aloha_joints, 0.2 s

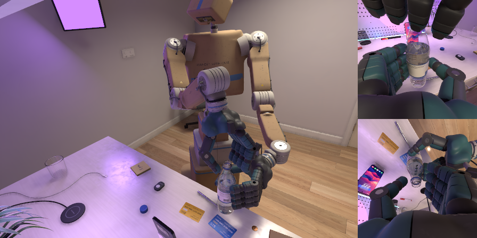R joints 57 8 70 18 -108 -81, 702 -129 231, 23 13 -97, -15 98 9, 51, tips 0 -41 180, 43 35 183, 14 35 183, -14 35 183, -43 35 183. L joints 42 -3 41 88 -51 -7, 701 -120 113, 41 -90 -16, -91 -42 0, 52, tips 0 41 179, 43 -37 183, 14 -37 183, -14 -37 183, -43 -37 183. Torso joints 507. Camera 1176 -299 639, -90 5 -44, 9 99 -8
[0.726, -0.058, 0.709, 1.541, -0.890, -0.128, 0.34, 0.000, 0.041, 0.179, 0.043, -0.037, 0.183, 0.014, -0.037, 0.183, -0.014, -0.037, 0.183, -0.043, -0.037, 0.183, 1.001, 0.141, 1.215, 0.308, -1.884, -1.412, 0.32, 0.000, -0.041, 0.180, 0.043, 0.035, 0.183, 0.014, 0.035, 0.183, -0.014, 0.035, 0.183, -0.043, 0.035, 0.183, 0.507]

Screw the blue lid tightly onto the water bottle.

[0.725, -0.058, 0.712, 1.539, -0.891, -0.126, 0.24, 0.000, 0.018, 0.174, 0.043, -0.025, 0.181, 0.014, -0.025, 0.181, -0.014, -0.025, 0.181, -0.043, -0.024, 0.181, 1.013, 0.157, 1.238, 0.326, -1.918, -1.404, 0.31, 0.000, -0.038, 0.180, 0.043, 0.036, 0.184, 0.014, 0.036, 0.184, -0.014, 0.036, 0.184, -0.043, 0.036, 0.184, 0.507]
